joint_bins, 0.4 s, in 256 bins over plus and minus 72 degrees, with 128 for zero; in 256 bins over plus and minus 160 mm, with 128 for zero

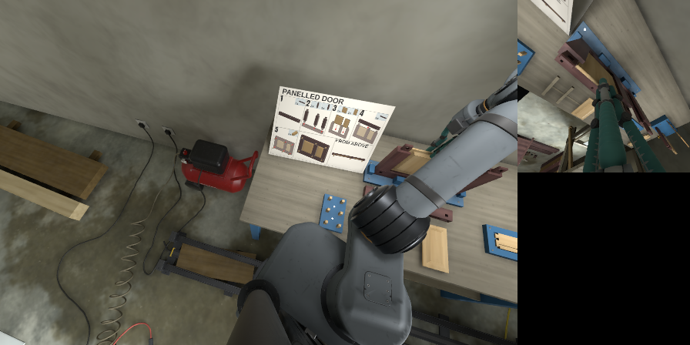R joints -19 35 48 76 -19 66 -142, 636 -75 1052, -2 0 -100, 95 31 -2, 12. Torso joints 909. Base. Camera -11 202 1720, 33 23 -91, 57 -82 0

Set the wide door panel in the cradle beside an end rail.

127 129 131 129 129 123 129 0 128 128 128 128
